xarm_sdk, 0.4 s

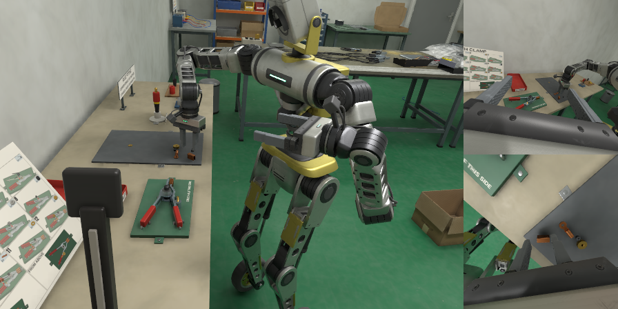R 297 -239 69, 1 0 -100, 51 -86 0, 39. L 332 241 346, 41 -91 -7, -91 -41 2, 110. Base. Camera 802 756 648, -51 -72 -48, -83 55 6
right.set_servo_cartesian([297.2, -238.8, 69.5, 179.7, -0.3, 30.6])
right.set_gripper_position(304)
left.set_servo_cartesian([332.2, 240.8, 346.2, 161.4, -85.8, -47.1])
left.set_gripper_position(850)
base.move(0.0, 0.0, 0.0)

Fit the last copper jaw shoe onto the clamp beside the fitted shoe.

right.set_servo_cartesian([286.9, -248.2, 65.1, 179.7, -0.4, 20.0])
left.set_servo_cartesian([332.3, 240.8, 346.1, 161.3, -85.8, -47.0])
base.move(-0.1, -0.1, 0.0)
